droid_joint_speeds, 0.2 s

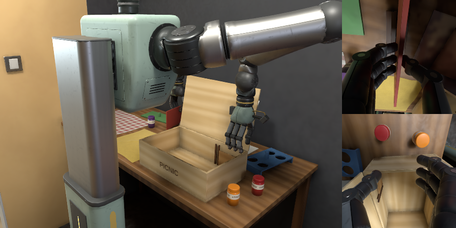R joints 111 51 -126 137 -68 -4 -10, 361 -241 1003, -1 -2 -100, -100 -1 1, 61, tips 0 -40 145, 23 38 147, 0 38 147, -23 38 147. L joints 89 27 -130 40 -59 32 -149, 667 397 918, -1 -6 -100, 17 -98 6, 1, tips 0 9 145, 23 -10 146, 0 -10 146, -23 -10 146. Torso joints 842. Base. Camera -472 -757 1437, 65 69 -32, 73 -68 0

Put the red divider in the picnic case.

[0.00, 0.00, 0.00, 0.00, 0.00, 0.00, 0.00, 0.52, 0.000, 0.000, 0.000, 0.000, 0.000, 0.000, 0.000, 0.000, 0.000, 0.000, 0.000, 0.000, 0.34, 0.16, 0.04, 0.36, -0.22, -0.08, 0.01, 1.00, 0.000, 0.000, 0.000, 0.000, 0.000, 0.000, 0.000, 0.000, 0.000, 0.000, 0.000, 0.000, 0.000, 0.000, 0.000, 0.00]
